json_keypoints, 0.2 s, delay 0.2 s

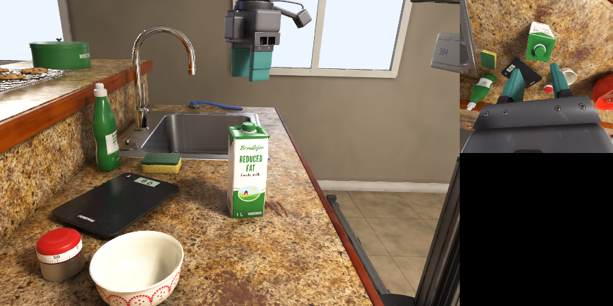R 667 226 1198, 1 0 -100, -52 86 0, 48. Camera 704 834 1278, -1 -93 -37, -100 0 2
{"arm": {"points": [665.9, 226.0, 1318.0, 684.2, 196.7, 1198.1, 649.0, 254.9, 1197.8]}}

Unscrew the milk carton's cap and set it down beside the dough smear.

{"arm": {"points": [665.3, 231.3, 1317.9, 683.5, 202.7, 1197.9, 648.3, 260.9, 1197.9]}}
